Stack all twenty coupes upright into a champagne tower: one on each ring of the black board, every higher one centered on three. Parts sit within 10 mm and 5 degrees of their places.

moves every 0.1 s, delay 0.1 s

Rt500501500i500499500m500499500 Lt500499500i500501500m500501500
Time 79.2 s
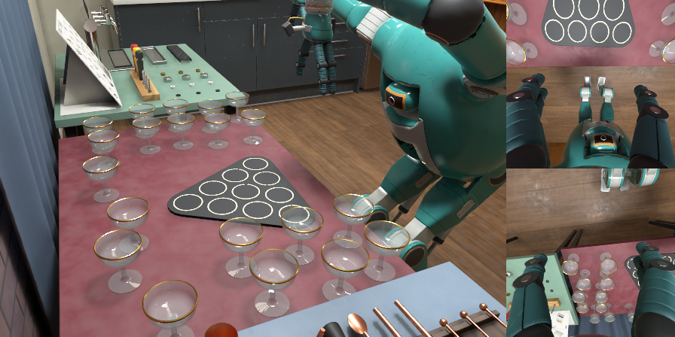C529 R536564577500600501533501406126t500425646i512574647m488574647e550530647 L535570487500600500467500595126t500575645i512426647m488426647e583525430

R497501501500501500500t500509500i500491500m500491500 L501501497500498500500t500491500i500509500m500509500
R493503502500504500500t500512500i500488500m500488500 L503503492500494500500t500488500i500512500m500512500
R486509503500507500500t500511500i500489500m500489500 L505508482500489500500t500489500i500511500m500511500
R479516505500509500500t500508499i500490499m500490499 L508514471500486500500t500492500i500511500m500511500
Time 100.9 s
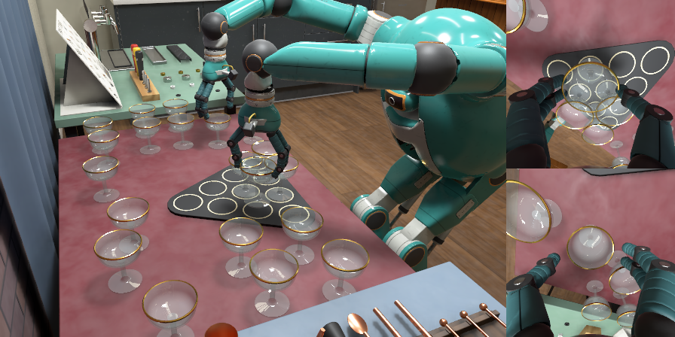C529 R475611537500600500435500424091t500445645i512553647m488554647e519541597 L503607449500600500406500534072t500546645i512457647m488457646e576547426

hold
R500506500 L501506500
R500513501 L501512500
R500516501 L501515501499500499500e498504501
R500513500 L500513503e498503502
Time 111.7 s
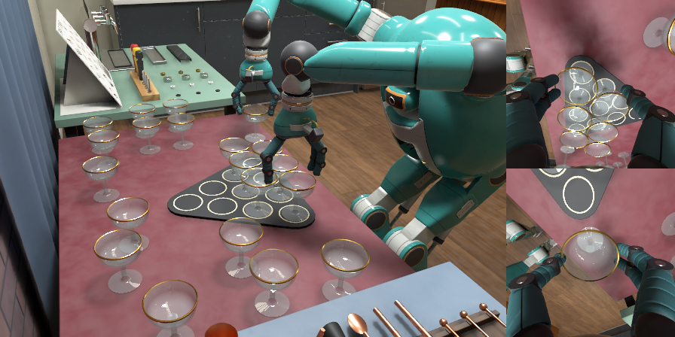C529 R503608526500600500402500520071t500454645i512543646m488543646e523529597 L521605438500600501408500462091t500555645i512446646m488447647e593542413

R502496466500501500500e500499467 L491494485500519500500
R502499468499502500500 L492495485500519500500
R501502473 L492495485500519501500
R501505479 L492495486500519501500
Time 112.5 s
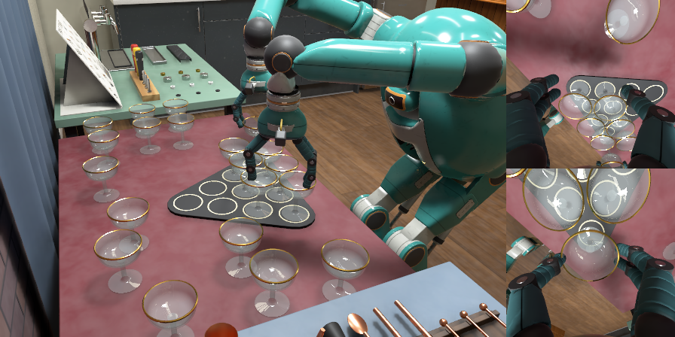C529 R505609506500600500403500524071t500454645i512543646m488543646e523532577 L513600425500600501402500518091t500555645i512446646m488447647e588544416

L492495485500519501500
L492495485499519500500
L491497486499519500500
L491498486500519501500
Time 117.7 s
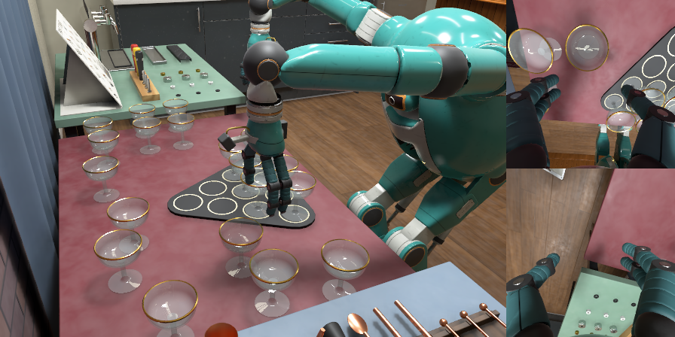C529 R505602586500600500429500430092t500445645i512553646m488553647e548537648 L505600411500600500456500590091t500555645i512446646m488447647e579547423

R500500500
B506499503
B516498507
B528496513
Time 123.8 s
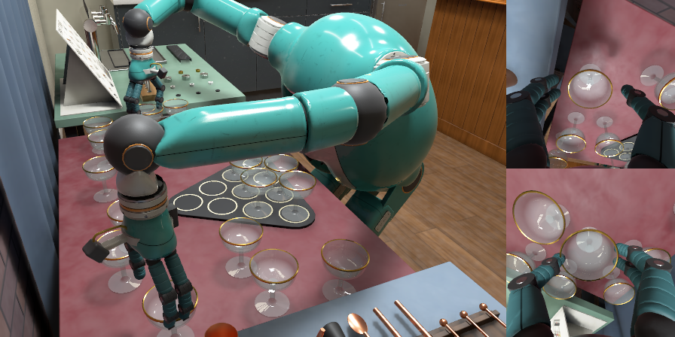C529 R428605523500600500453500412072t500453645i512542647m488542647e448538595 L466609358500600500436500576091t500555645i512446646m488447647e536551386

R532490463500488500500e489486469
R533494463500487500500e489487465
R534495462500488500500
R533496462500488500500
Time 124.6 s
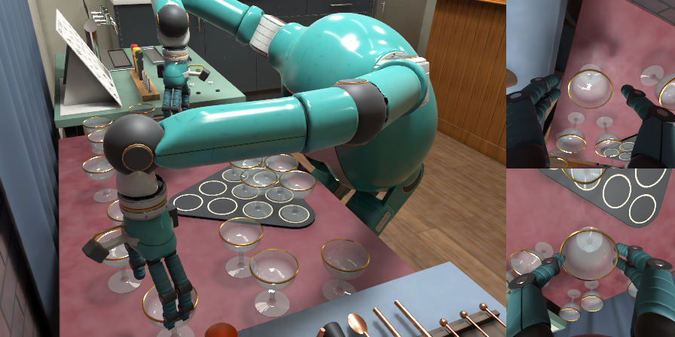C529 R457600491499600501488501401072t500453646i512542647m488542647e440527563 L466609358500600500436500576091t500555645i512446646m488447647e536551386

R532505463499488500500e502497453
R529511467500487500500e503501454
R524516472500488500500e503504460 L500499500
R515517482500490500500
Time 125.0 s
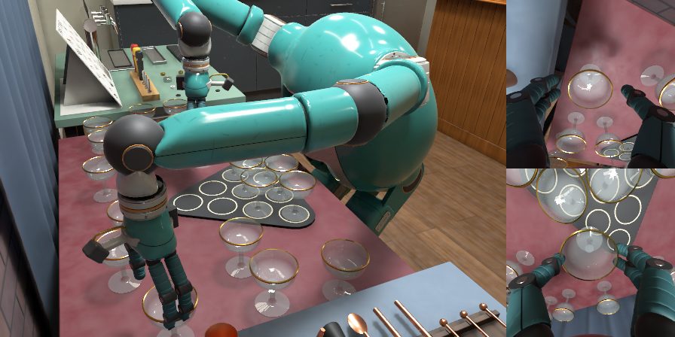C529 R471602476500600501506501400072t500453646i512542647m488542647e441525543 L466609357500600500436500576091t500555645i512446646m488447647e536551386

R506514492499493500500
R502508499499496500500
hold
R500500500
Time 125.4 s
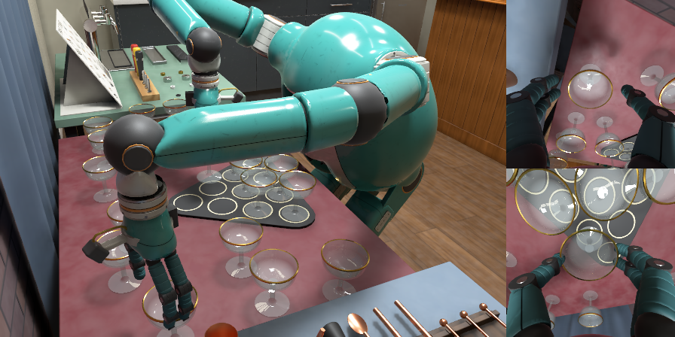C529 R475608471500600500517500402072t500453646i512542647m488542647e441527535 L466609358500600500436500576091t500555645i512446646m488447647e536551386

hold
hold
hold
R501507500500500499500 L501506501
R502514501500500498500 L502512502
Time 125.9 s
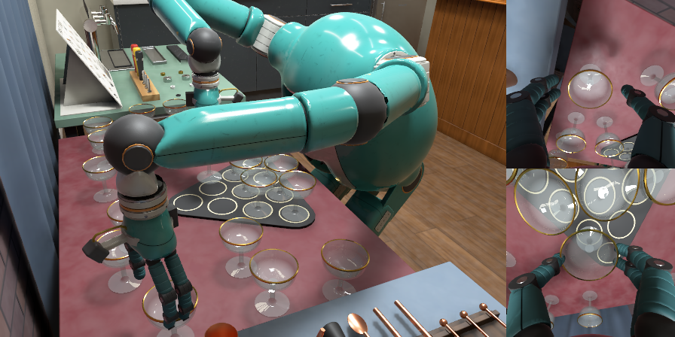C529 R475608471500600500518500402072t500453646i512542647m488542647e441527535 L466609358500600500436500576091t500555645i512446646m488447647e536551386

R502517501500500498500 L502514502
R502515501 L500512501
R502511501 L500510500
R501506500 L500507500
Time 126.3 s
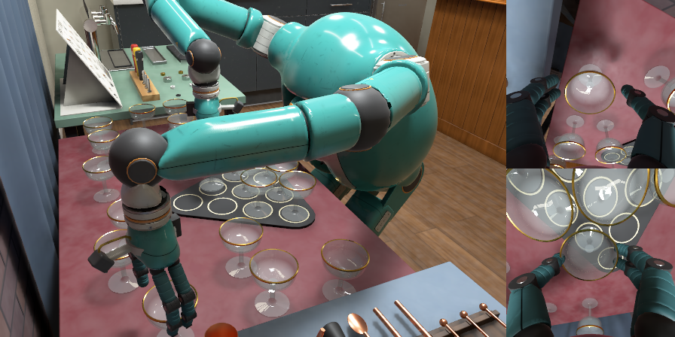C529 R476614471502600500518499402072t500453646i512542647m488542647e440531534 L467615358500600500435500576091t500555645i512446646m488447647e537553385

hold
R500501500
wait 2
Rt500507500i500494500m500494500 Lt500495500i500505500m500504500
Rt500502500i500498500m500498500 L500501501t500488500i500512500m500512500
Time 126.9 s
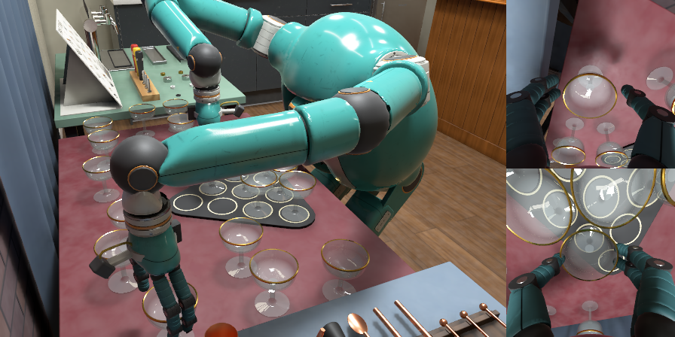C529 R477616471502600500518499402072t500453646i512542647m488542647e440532533 L467616358500600500435500576091t500555645i512446646m488447647e537554385

Rt500499500i500501500m500501500 Li500512500m500512500
R500500500t500498500i500502500m500502500 Lt500492500i500511500m500511500
R500497500t500497500i500503500m500503500 Lt500496500i500505500m500498500
R499492500t500496500i500504500m500504500 Lt500505500i500501500m500502500
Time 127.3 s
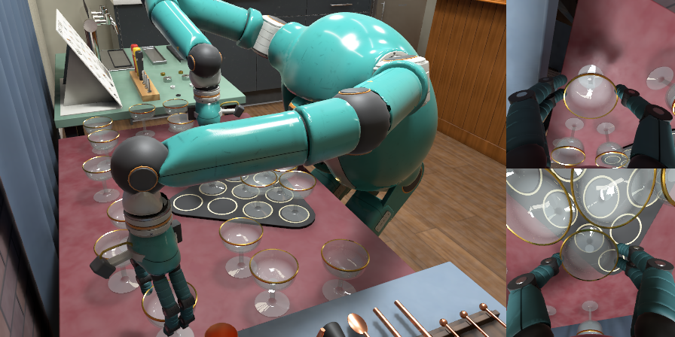C529 R477616471502600500518499402076t500451645i512544647m488544647e440532533 L467617358500600500436500576070t500545645i512459646m488456647e537554385

R498485500t500492500i500510500m500510500e503490505 Lt500500501i500503500m500506500
R494481499t500495500 Lt500494500i500507499m500511499
R483485498t500498500i500506500 Lt500490499i500508499m500511499
R472491497 Lt500486499i500511499m500514499
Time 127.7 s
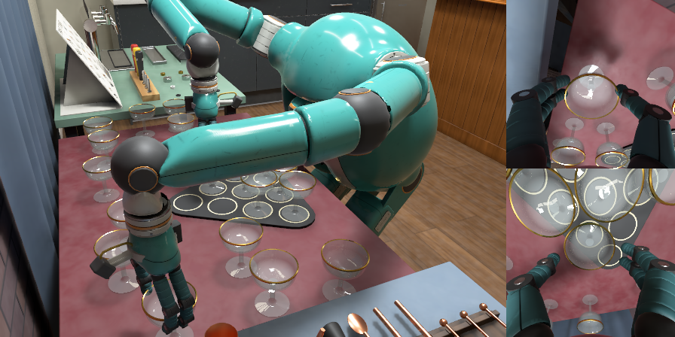C529 R474610471502600500518499402091t500445646i512553647m488552647e441529535 L467617358500600500436500576067t500545646i512464646m488458646e537554385

R465496497 Li500509499m500516498
R462497496 Lt500487498m500517498
R461497496e497504508
R461497496e498502507 L500499500
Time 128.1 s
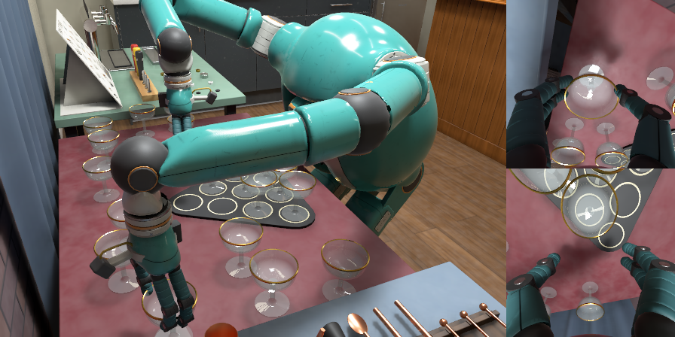C529 R459608469502600500518499402091t500445646i512554647m488554647e439531540 L467617358500600500436500576064t500544645i512467646m488458646e537554385

R462498496500500501500e498504504 L500493500
R461498496e498505501 L500486501
R461498496 L499480509
R461498496 L498476519
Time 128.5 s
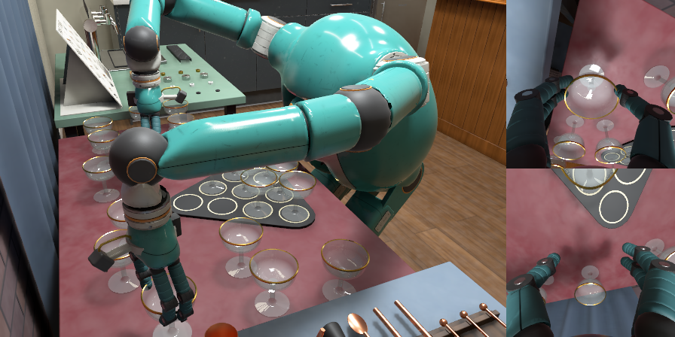C529 R442607467502600500518500402091t500445646i512554647m488554647e438533542 L467613359500600500435500576064t500544645i512467646m488458647e538553385

R462499496 L496480533500499500500
R462500496500500501500 L496488544
R462501496 L496494550501498499500
R463503496e500507489 L497496551
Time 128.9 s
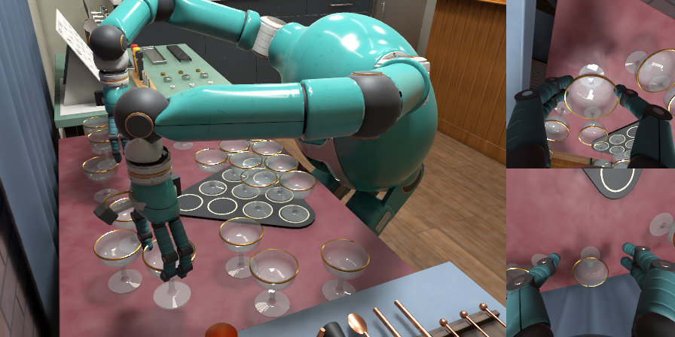C529 R425607465501600500518500402091t500445646i512554647m488554647e437537540 L465606374500600499435501576064t500544645i512467646m488458647e540548385

R467504496e501506490 L498497551500499500500
R474506497500500502500e500507490 L500497551500498500500
R484507498e500506494 L503498550501498500500
R492507499 L505498551e496493504
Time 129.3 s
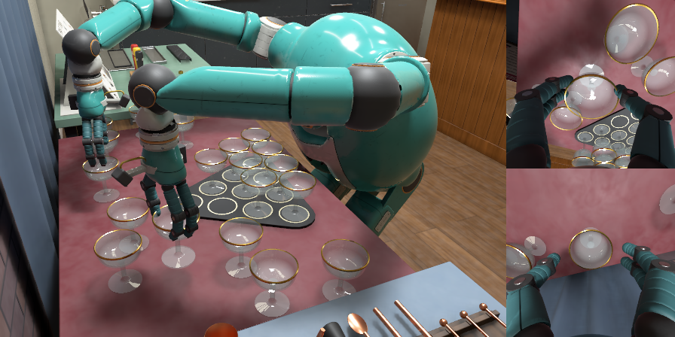C529 R412609464500600500518500402091t500445646i512554647m488554647e437540535 L464604396500600499432501574064t500544645i512468646m488459647e540545385

R497505500 L507498551501499500500e495492505
L509498550501498500500e493492506
R500500500 L511498549500498499500
L514499548500498499500
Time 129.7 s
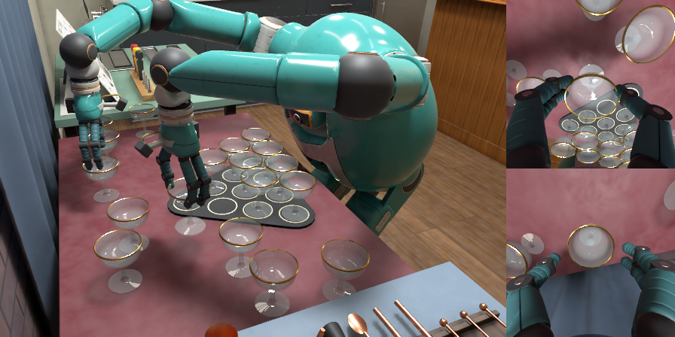C529 R411610463500600500518500402091t500445646i512554647m488554647e437541534 L468604418500600499431500572064t500544645i512468646m488459647e538542387

L516500549
L516501548501498500500
L516503545
L515506539501498500500
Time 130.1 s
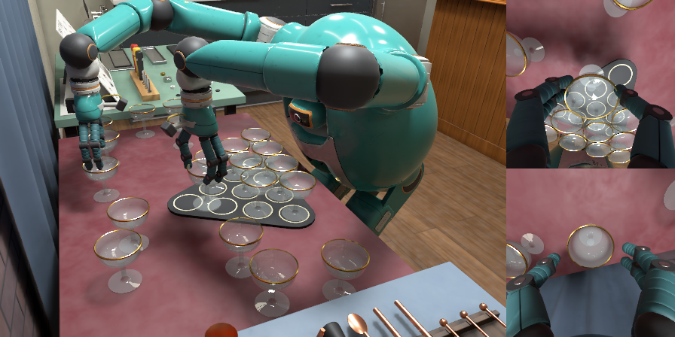C529 R411611463500600500518500402091t500445646i512554647m488554647e437541534 L474604439500600499429500570064t500544645i512468646m488459647e533540391

L511508527e491497508
L506508515
L503505506
hold
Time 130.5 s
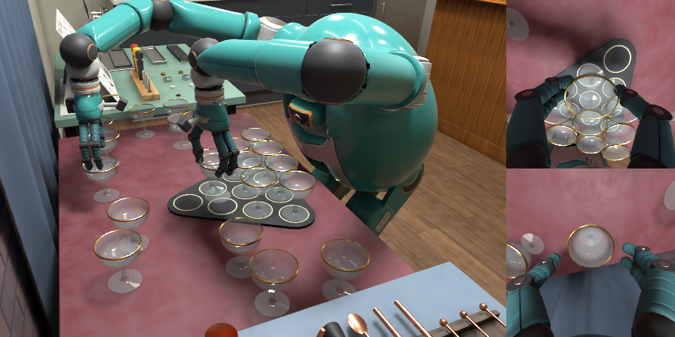C529 R411610463500600500518500402091t500445646i512554647m488554647e437541534 L478607450500600500428500569064t500544645i512468646m488459647e529539394

hold
hold
hold
R500507500 L501506498500500498500
R501513500 L502513496
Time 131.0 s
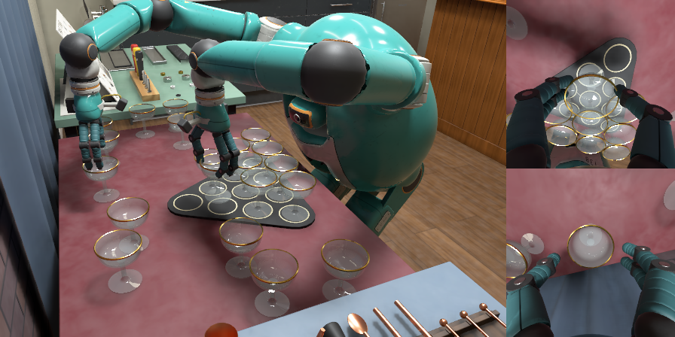C529 R411611463499600500518500402091t500445646i512554647m488554647e437541534 L478608449500600500428500569064t500544645i512468646m488459647e529540394

R501516500 L502515497500500498500
R500514500 L502513500
R500511500 L502509501
R500507500 L501506501
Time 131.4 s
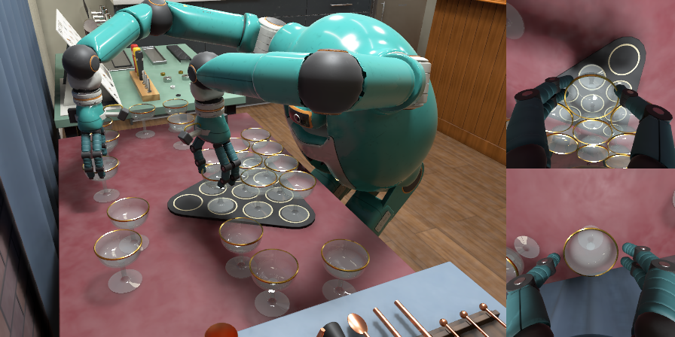C529 R411617463500600500518500402091t500445646i512554647m488554647e436544534 L479614449503600500428502569064t500544645i512468646m488459647e528543393

R500503500
hold
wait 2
R500500500t500512500i500492500m500492500 L500501500t500493500i500504500m500508500
R500501500t500515500i500489500m500488500 Lt500501500i500501500m500501500
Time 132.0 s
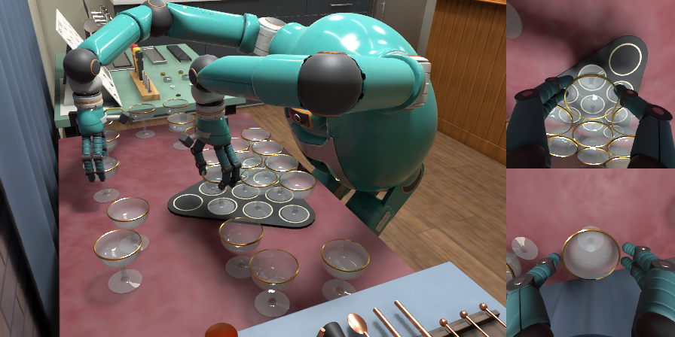C529 R411618464500600500518500402091t500446646i512554647m488554647e436545534 L480615449502600500428502569064t500544645i512467646m488458646e528544393

Ri500489500m500488500 Lt500502500i500499500m500499500
Rt500494500i500501500m500501500 Lt500503500i500497500m500498500
Rt500496500i500500499m500501500 L500500500t500503500i500496500m500496500
Rt500502500i500498500m500498500 L500498500t500507500i500488500m500492500
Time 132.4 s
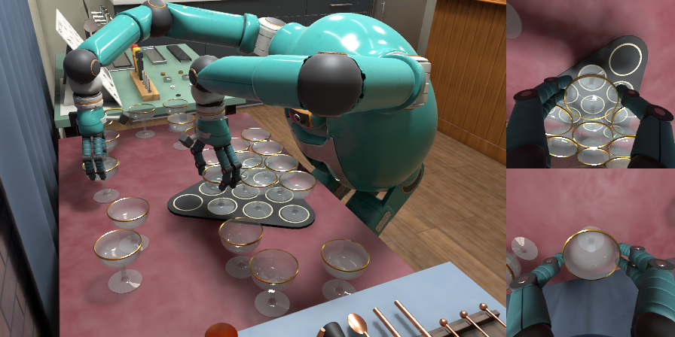C529 R411619464500600500518500402076t500453646i512546647m488546647e436545534 L480615449502600500428502569069t500547645i512465646m488456647e528544393

Rt500509500i500492500m500492500 L500495500t500510500i500482500m500490500
R500499500i500492500m500491500 L500491499t500506500i500484500
R500493500t500508499i500491499m500491499 L501485496500499500500
R502486500t500509499 L503481490500497500500i500496500
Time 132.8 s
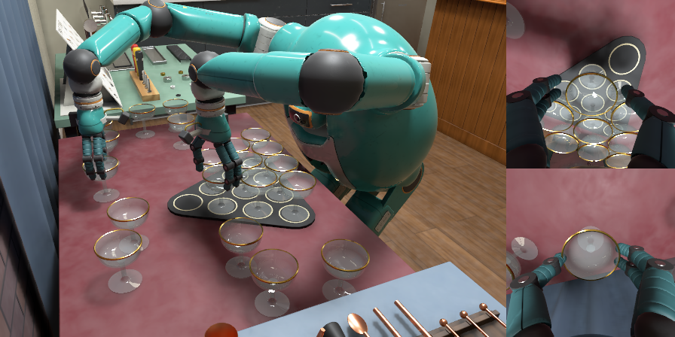C529 R411618464500600500518500402072t500455646i512544647m488543647e436545534 L480612448502600500428502569090t500555645i512448646m488447647e529543393

R512482498 L508485478500494500500
R524481495i500493500e504483503 L512492467500491500500
R537484493m500493500 L514496461500489501500
R546488491 L515497459500488501500
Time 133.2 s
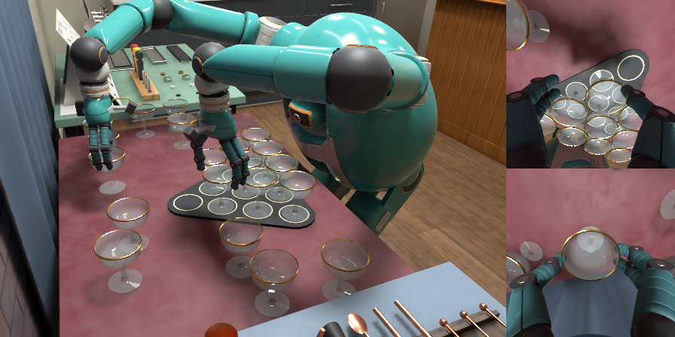C529 R418611462499600500518500402071t500455646i512543646m488543646e436541535 L483607438502600500421501562091t500555645i512446646m488446647e537540388

R550491491 L514498459500488500500
R551491491 L514498459500488500500e533498488
R551493491 L514499459499488500500e532498490
R550495491 L514501460499488500500e532499491
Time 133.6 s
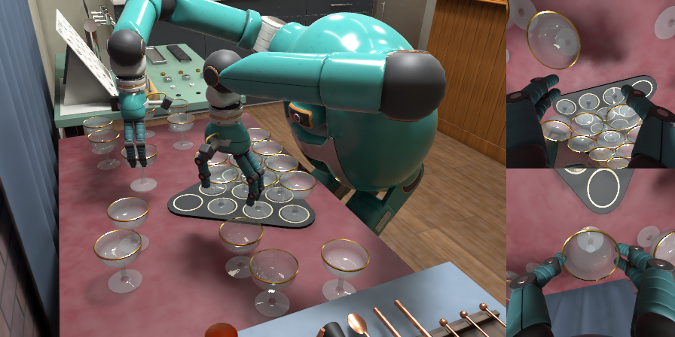C529 R443607458499600500518500402071t500455645i512543647m488543647e439534533 L490606417501600500410501544092t500555645i512446646m488446647e556540380

R548498491 L513504464499488500500
R543501492e508492484 L510506469499488501500
R530505494e506496487 L506508480500489501500
R516507497e503500492 L503508490500492500500
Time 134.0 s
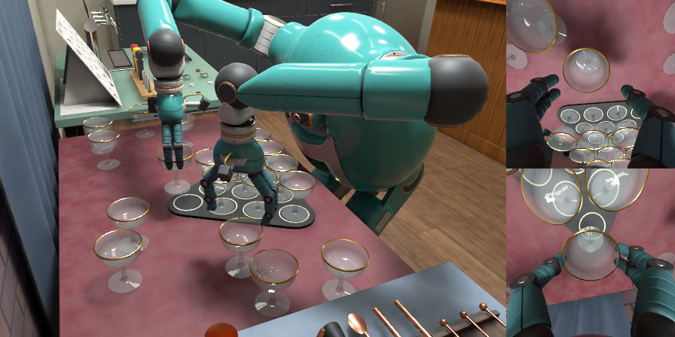C529 R461607455499600500518500402071t500455645i512543647m488543647e442531527 L495608404500600500404500528092t500555645i512446646m488446647e566541378

R506506499 L501506497499496500500
L500502500499498500500
hold
hold
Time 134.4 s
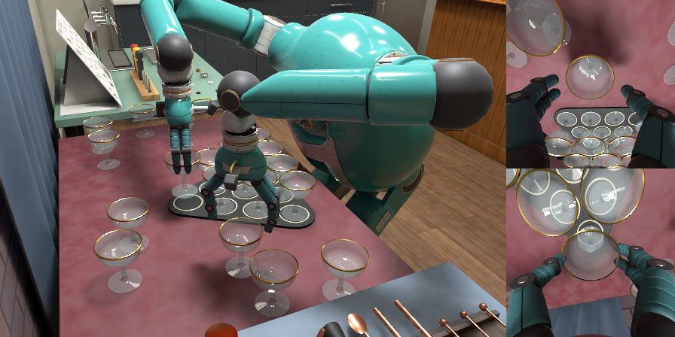C529 R462609455500600500518500402071t500455645i512543647m488543647e442532526 L495609403500600499403500524092t500555645i512446646m488446647e566542378

L500500500
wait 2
R500507500 L500506498
R501514500 L499512496
R502516501 L499514497
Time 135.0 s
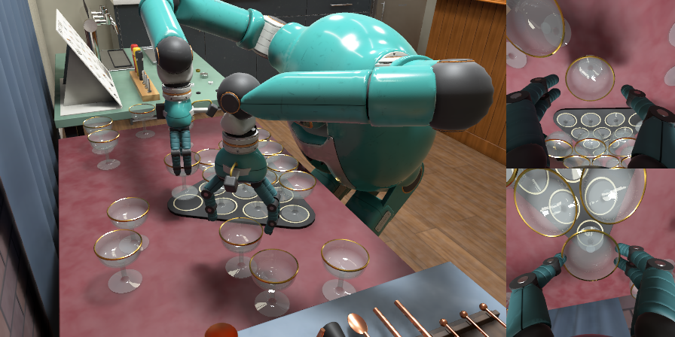C529 R462611455500600500518500402071t500455645i512543647m488543647e442532526 L495611403500600500403500524092t500555645i512446646m488446647e566542378

R502514501 L500512499
R502511501 L500509500
R501507500 L500506500
hold
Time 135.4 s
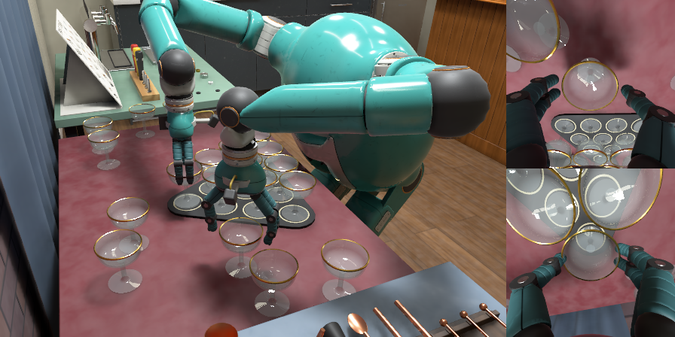C529 R463616456500600500518500402071t500455645i512543647m488543647e441535525 L495616402500600500403500524092t500555645i512446646m488446647e565544377

hold
L500500500
hold
Rt500506500i500494500m500494500 Lt500494500i500505500m500504500
Rt500502500i500498500m500498500 Lt500487500i500512500m500512500
Rt500499500i500501500m500501500 L500501500i500512500
Rt500498500i500502500m500502500 Li500511500m500512500
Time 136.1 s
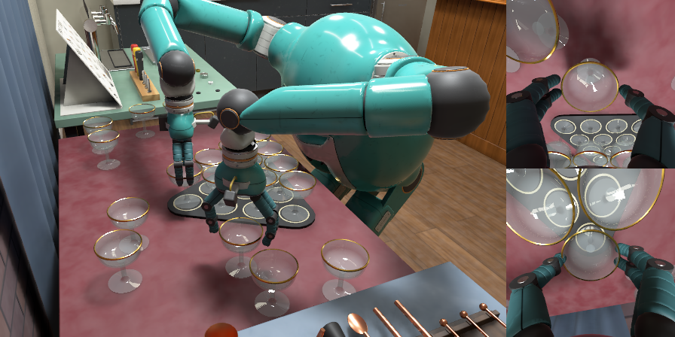C529 R463616455500600500518500402072t500454646i512544647m488543647e441536525 L495616402500600499403500524081t500549645i512451646m488450647e565544377

Rt500497500i500504500m500504500 Lt500506500i500501500m500500499
R500495500t500496500i500505500m500505500 Lt500502501i500502500m500501500
R499488501500500499500t500492500i500508500m500509500 Lt500497501i500504500m500503500
R494483505500501499500t500494500i500507500 Lt500494500i500506500m500506500
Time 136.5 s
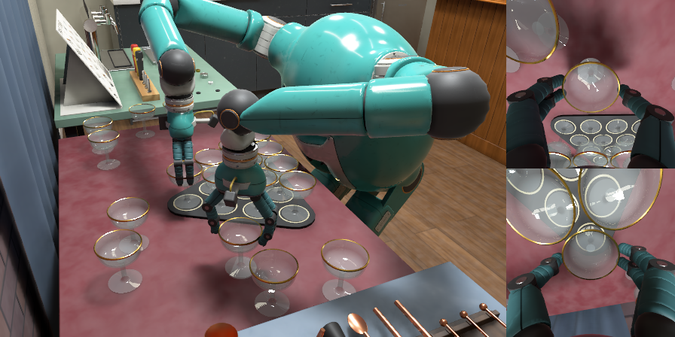C529 R463615456500600500518500402081t500450646i512548647m488548647e441535525 L495617402500600499403500524076t500549646i512456647m488455646e565544377

R487482511500502500500e499489515 L500499500
R475487520500505500500e496491525 L500493500t500492499i500509499m500509499
R466493527500507500500e492498533 L500484500t500491499i500509499
R462497531500508500500e492501536 L499470503500503500500
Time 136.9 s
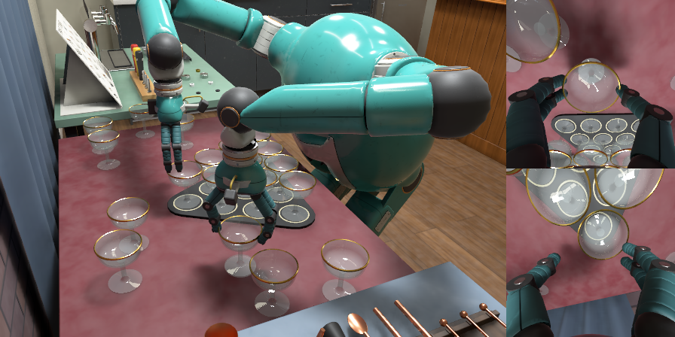C529 R455609462500600500512500401091t500445646i512554647m488554647e440532532 L495615402500600500403500524072t500547645i512458646m488458646e565544377

R462498531500508500500e494501535 L499458508500506500500t500491500
R462499531500509500500e495504532 L500455518500510500500
R462498530500509500500e497503531 L500457529500514500500
R462499530500509500500e498504529 L499465539500516499500
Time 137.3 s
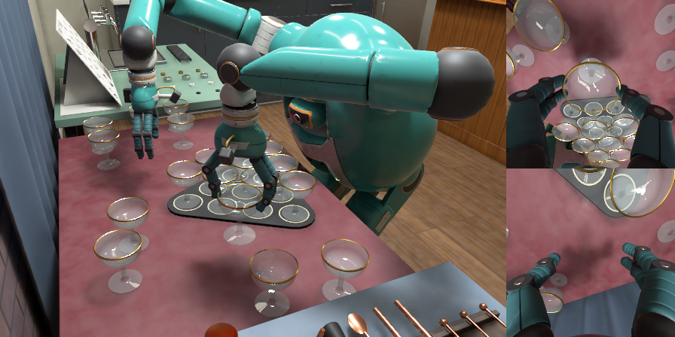C529 R438608475500600499500499400091t500445646i512554647m488554647e437533547 L495597408500600500406500535072t500547645i512458646m488458646e566538379

R462498530500509500500e499504526 L499472545500516499500
R462499531501509500500e500504524 L499479549500516500500
R462500531501509501500e501503522 L499484551501516500500
R462500530500509501500e501504520 L499487552501516500500
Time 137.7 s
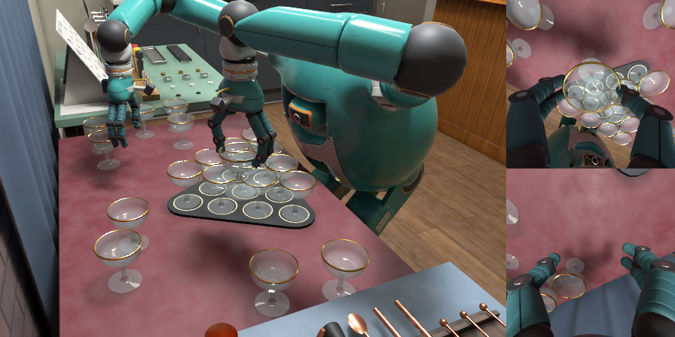C529 R421607488501600500486500401091t500445646i512554647m488554647e437534559 L494586428500600499417500556072t500547645i512458646m488458646e557532383

R462501530500509500500e501505518 L499489552500516500500
R465504528500509500500e501505514 L499493550500516500500
R469507525500509500500 L498496546501516500500
R479509517500508501500 L499502533501514499500
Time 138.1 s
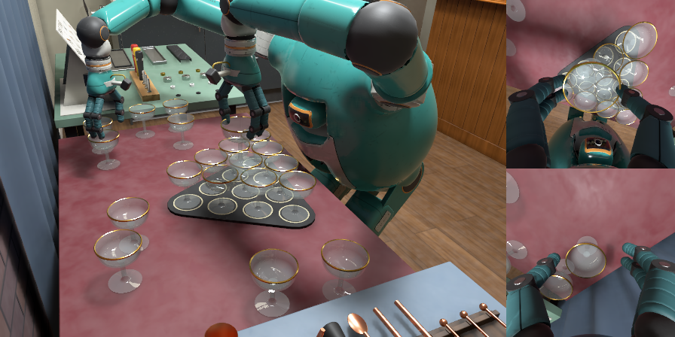C529 R405608500500600500473500404091t500445646i512554647m488554647e437536567 L494582450500600499433501575072t500547645i512458646m488458646e543527390

R488508509501506501500 L500506519501511500500
R495505503 L500505507501506500500
R499502500 L500502501
L500500500
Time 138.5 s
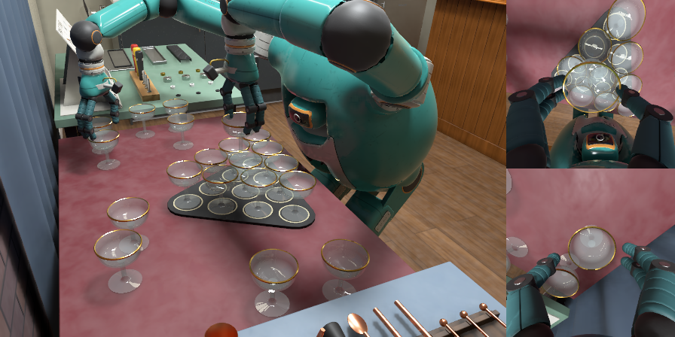C529 R400611503500600501466500406091t500445646i512554647m488554647e437538568 L494584457500600500444500583072t500547645i512458646m488458646e536527395

hold
hold
hold
R500506499 L501507499
R499511499 L502513498499500501500
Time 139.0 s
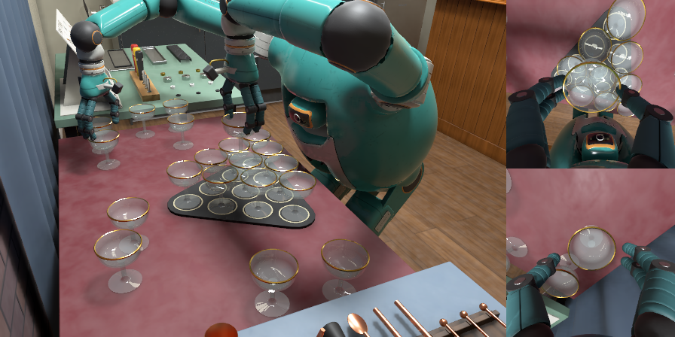C529 R401611503500600500466500406091t500445646i512554647m488554647e437538568 L494584457500600500444500583072t500547645i512458646m488458646e536527395

R499514499 L502515498e500504498
R499513499 L501513499e500502499
R500509500 L500510500
R500505500 L500506500
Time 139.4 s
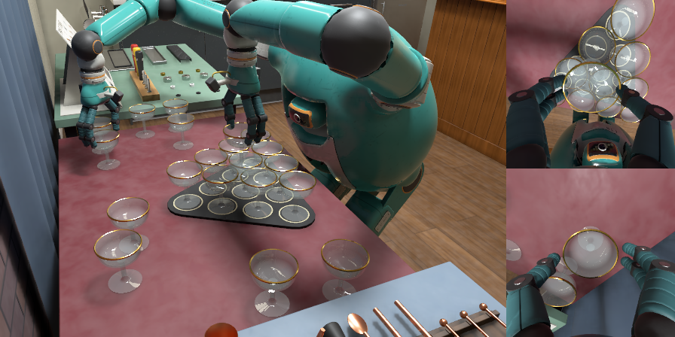C529 R400617503500600501466500406091t500445646i512554647m488554647e436541567 L494590457499600499444500583072t500547645i512458646m488458646e536529394

L500503500
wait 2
R500501500t500511500i500492500m500492500 Lt500495500i500504500m500504500
Rt500515500i500488500m500489500 Lt500499500i500500501m500500501
R500501500i500488500m500489500 Lt500502500i500498500m500498500
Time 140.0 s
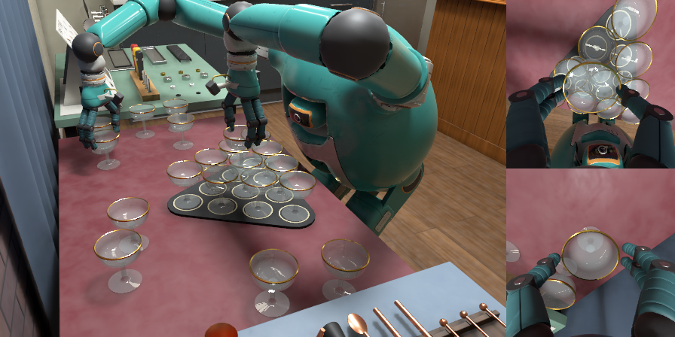C529 R400618503500600500466500406082t500451646i512550647m488550647e436541567 L494592457499600499444500583072t500547645i512458646m488458646e536530393

Rt500494500i500501500m500501500 L500500500t500503500i500497500m500497500
Rt500496500i500499500m500501500 L500497500t500504500i500496500m500496500
Rt500502500i500498500m500498500 L500491500t500507500i500491500m500491500
Rt500509500i500492500m500492500 L500482499i500491500m500491500
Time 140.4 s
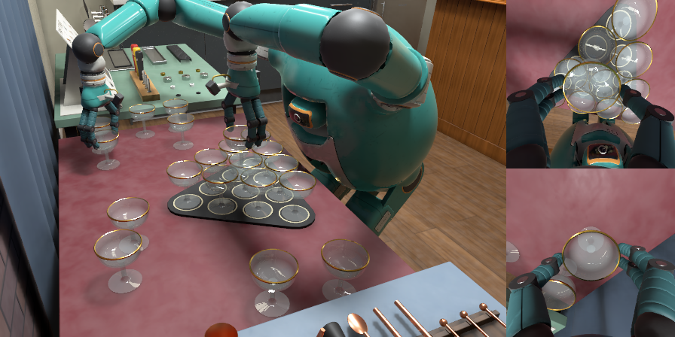C529 R400618503500600500466500406078t500451646i512546647m488547647e436541567 L494591457499600499444500583078t500550645i512455647m488455647e536529393

R500499500t500509500i500492500m500491500 L501477496t500503500
R500494500t500508499i500491499m500492499 L503480487
R502486500t500509499m500492499 L504486477
R510477497499501500500 L506495468500501500500
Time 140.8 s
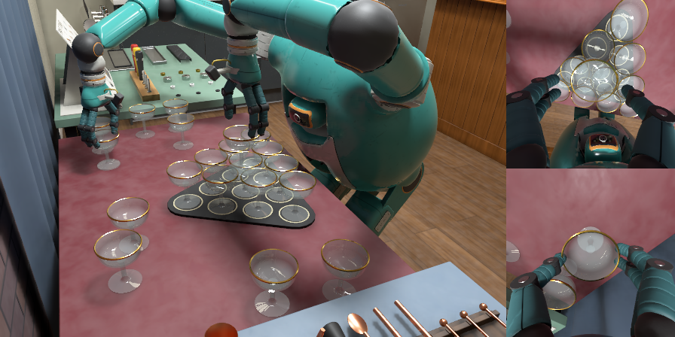C529 R400618503500600500466500406071t500455646i512543647m488543647e436541567 L495583454499600499444500583091t500555645i512447647m488447647e539527393

R520471493499502500500 L508502463e530507482
R532472490500504500500 L508508461e531509483
R541477487501505500500e506484502 L508510462e530511484
R545482486501506499500e505485500 L507512462500501499500e528512486
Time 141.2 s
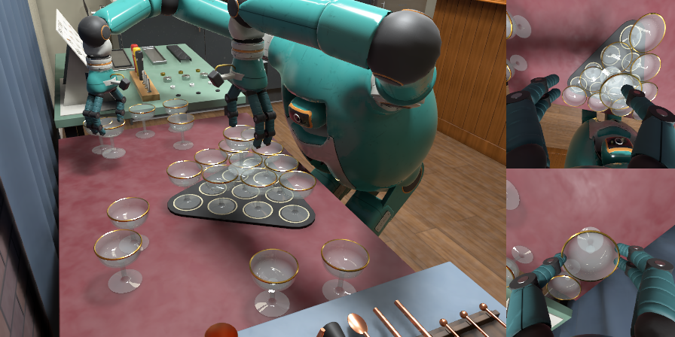C529 R409607500499600500463499407071t500455646i512543646m488543647e438536570 L498583439499600499445500583091t500555645i512447647m488446647e551530386

R547483485500506499500e505486498 L507513463
R547485486500506499500 L507514463
R547485486500506500500 L507513463500501500500
R547485485500506500500 L507513463
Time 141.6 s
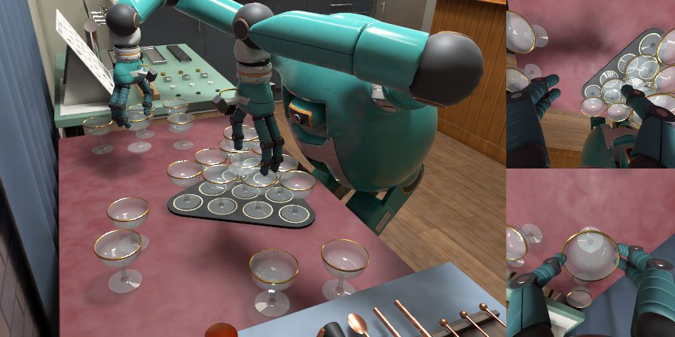C529 R429599495500600500455500411071t500455646i512543646m488543647e440530569 L501588423500600500445500584091t500555645i512447647m488446647e563535380

R547485485500507499500 L507514463
R547485485500507499500e505483483 L507514463499501500500
R547485486500506499500e506482482 L507514463
R547485486500506499500e507482479 L507514463
